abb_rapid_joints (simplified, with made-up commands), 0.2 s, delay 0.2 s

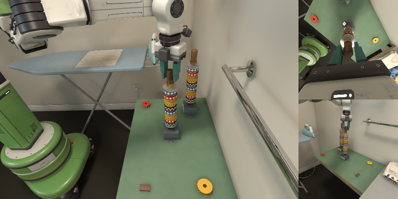R joints 49 108 -98 85 109 -84 156, 919 -144 332, 0 0 -100, 84 -54 0, 38. Torso joints 386. Base. Camera 904 -669 640, -11 78 -62, 99 7 -9
MoveAbsJ [49.0,108.3,-97.9,84.9,109.2,-84.2,156.5], v10, fine, tool0;
g_MoveTo 37.7;
Set_torso [385.7];
Set_base [0.0,0.0,0.0];

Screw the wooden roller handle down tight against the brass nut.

MoveAbsJ [52.3,112.5,-95.0,86.4,113.0,-86.9,155.3], v200, fine, tool0;
g_MoveTo 69.7;
